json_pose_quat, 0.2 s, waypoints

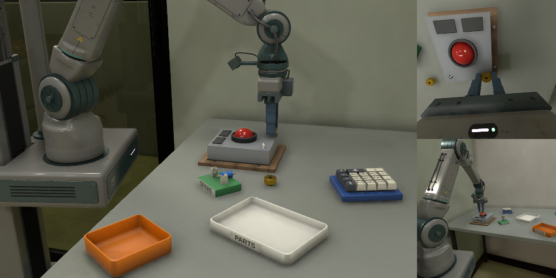R 555 -67 61, 1 0 -100, 19 98 0, 23. Camera 511 -1092 396, -9 94 -33, 100 9 -3
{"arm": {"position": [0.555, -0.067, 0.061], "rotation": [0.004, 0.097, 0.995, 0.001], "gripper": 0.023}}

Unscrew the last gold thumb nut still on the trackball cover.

{"arm": {"position": [0.555, -0.067, 0.063], "rotation": [0.005, 0.098, 0.995, -0.004], "gripper": 0.000}}
